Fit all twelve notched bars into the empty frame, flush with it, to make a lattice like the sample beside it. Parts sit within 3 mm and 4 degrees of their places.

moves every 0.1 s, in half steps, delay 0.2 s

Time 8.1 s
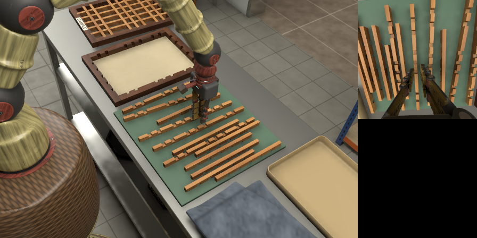C548 R529749472500600500448500585018e484596440

hold
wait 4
R506520497
R506536492500498500500
R506542494
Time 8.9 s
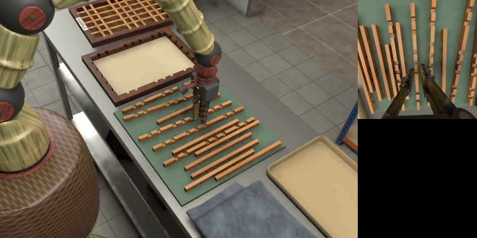C548 R530750472500600500448500585018e485597440

R504534500
R504532502
R503532499
R503520499
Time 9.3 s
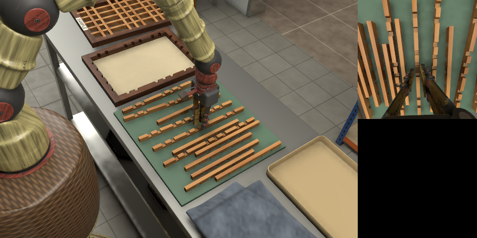C548 R530757471500600500447500585018e488602441

R504508500
hold
R503504499499500502482
hold
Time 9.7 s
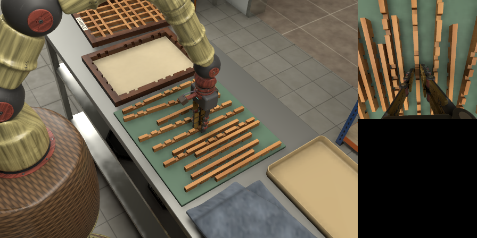C548 R530760471500600500447500585018e489604441

hold
hold
hold
hold
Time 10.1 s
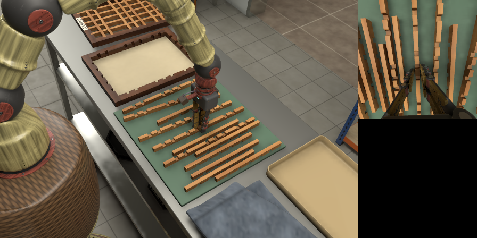C548 R530760470500600500447500585018e489604441

hold
hold
hold
hold
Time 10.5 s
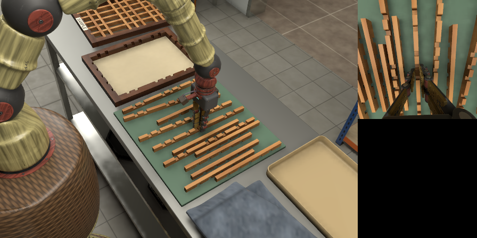C548 R530760470500600500447500585011e489604441

R504482502
R503458504500498500500
R497434514500490500500
R489428526500480500500
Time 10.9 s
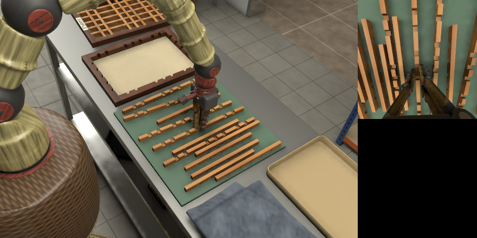C548 R530757471500600500447500585011e487600440

R484442535500470500500
R479464539499466502500
R479480543499464502500
R478486545499462502500
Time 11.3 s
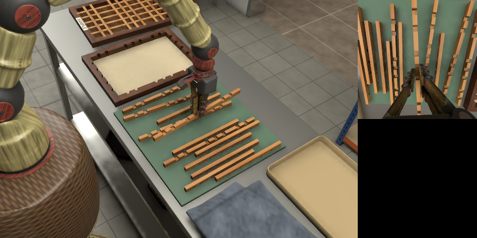C548 R526743476501600500433500574011e479592441

R477490547501462503500
R477492547502462501500
R476494546500462500500
R476498546500462500500
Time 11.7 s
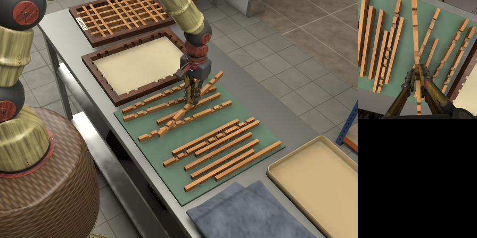C548 R521740486500600500415500553011e475590446

R477500547502462501500
R477502547502464501500
R475502548500464500500
R475504548500462500500
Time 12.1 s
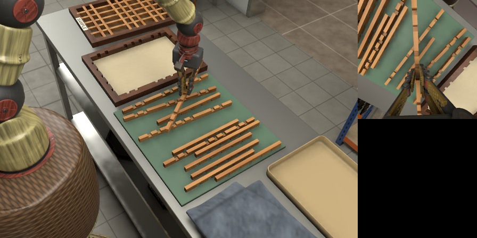C548 R515738496500600500403500526011e471590451

R475504548500462500500
R476504546502462501500
R476502546502462501500
R476502546500464500500
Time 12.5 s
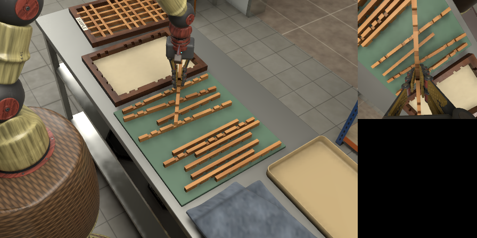C548 R508738506500600500400500498011e467591456

R476502549500464500500
R476504549500462500500
R476504546501462498500
R476502546501462498500
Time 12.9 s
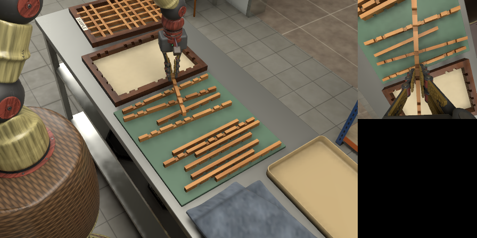C548 R502738516500600500405500470011e464592461

R475500548503464499500
R476502546504464497500
R474504545504462497500
R476504546502462496500
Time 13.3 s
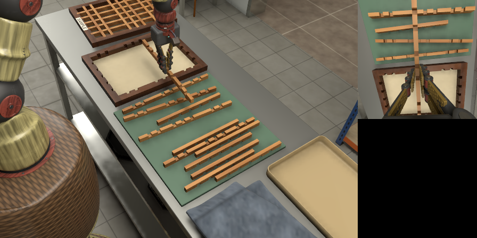C548 R496738526502600501417502445011e459593466

R476504546502462496500
R476504546504464497500
R476502546506464497500
R477502544506462497500
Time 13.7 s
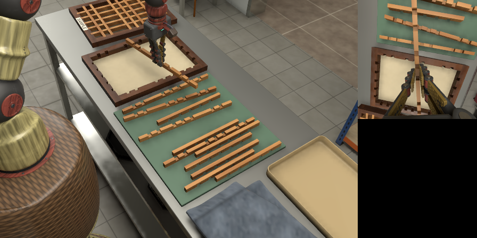C548 R490738536504600504436505423011e455595470

R477502544505462498500
R476502546505464498500
R476502546505464498500
R477504544505462498500
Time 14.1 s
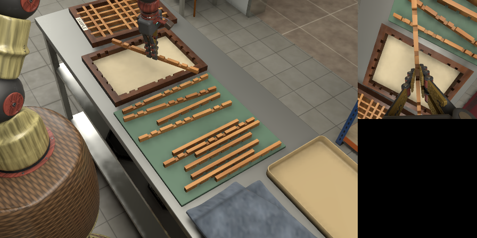C548 R484738546504600509460510409011e452596473

R478502545505462498500
R477502544505464498500
R477504544506464501500
R477506544506462501500
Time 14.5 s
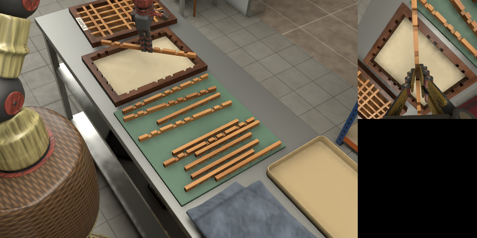C548 R478738556503599513487514402011e449598477

R478506545506462501500
R478506545504464500500
R477510544504464500500
R477510544504462500500
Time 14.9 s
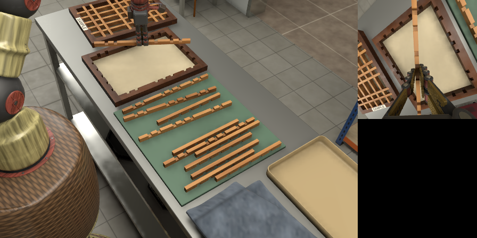C548 R472738566498598518515518403011e448602480

R478514545504462502500
R477518547504464502500
R476532549504470502500
R476542546504478502500
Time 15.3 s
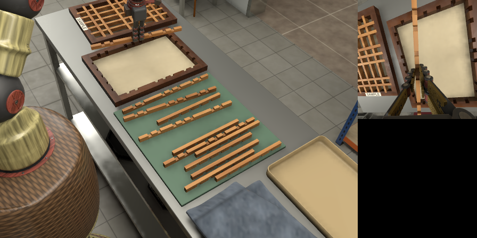C548 R466740576493598519541520411011e447609486

R485542528502490501500
R497536510
R504520502
R504508497
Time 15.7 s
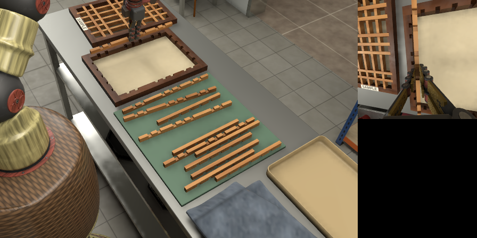C548 R462748584490598518553521418011e446618490

hold
hold
hold
hold
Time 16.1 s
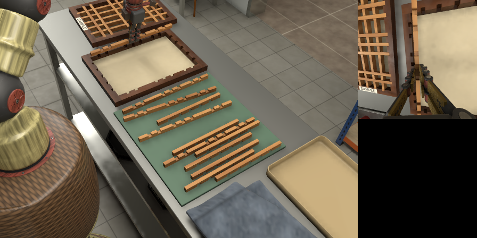C548 R462749584490598519552521418011e446618491

hold
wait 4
R501502498
hold
R504502497500498500500
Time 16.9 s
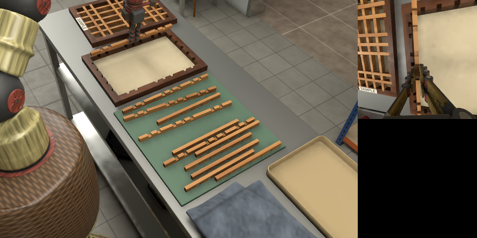C548 R462750584490598519552521418011e446618491

hold
hold
hold
hold
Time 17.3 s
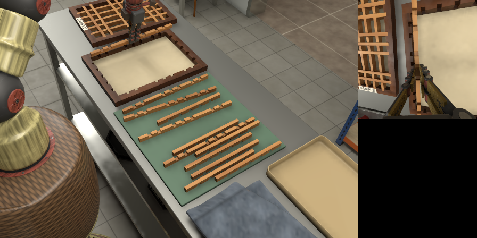C548 R462750583490598519553521418011e446618490

hold
R504508493
R507514486497500501500
R509518482
R510516485
R507510490499500502500
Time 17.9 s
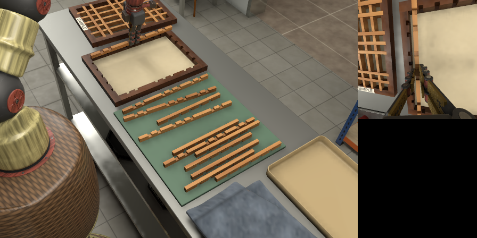C548 R462752581490598518553520418011e447618490

R505504496
hold
hold
hold
hold
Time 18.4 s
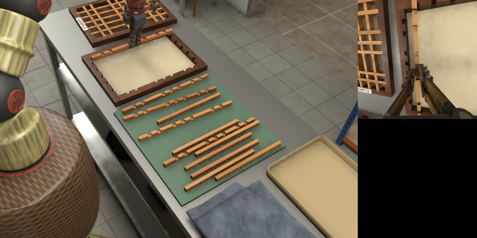C548 R463753580489598517553520418011e447619490

hold
R504512500
R503522499
R503524499
R503516499
R501510498
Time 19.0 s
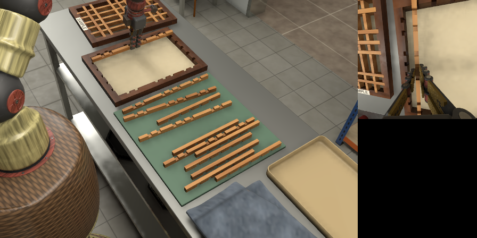C548 R463756580489598517553520418011e447621491

R498506495
R498506495499500502500
R502508496
R505508496498500504500
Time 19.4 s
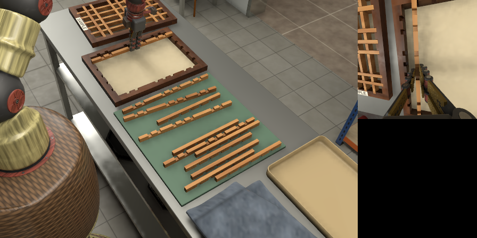C548 R462757579489598517553521418011e447621491

R506508494497500501500
R504508497489498494500
R499510502481500490500
R498514504476500485500
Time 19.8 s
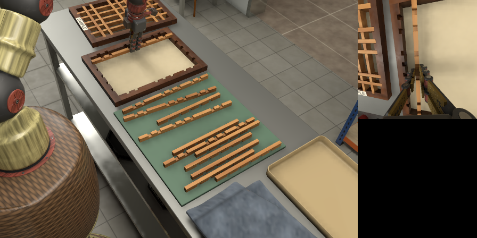C548 R463758579490598514553517417011e447623492

R500516504478500486500
R501516503487500491500
R502516501
hold
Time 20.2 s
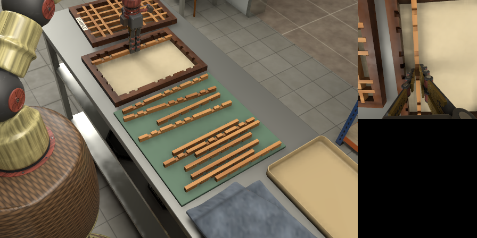C548 R462760580499600499554500416011e443630497

R504504497500500500500
hold
hold
R503504499500500500510
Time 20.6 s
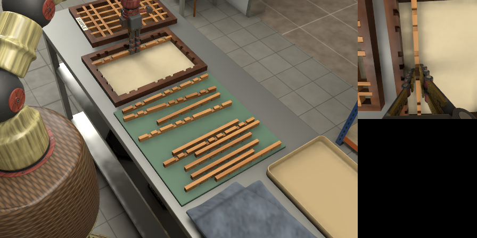C548 R462761579499600499554499416011e443631497

R503504499500500500507
hold
hold
R504498502
R502480501
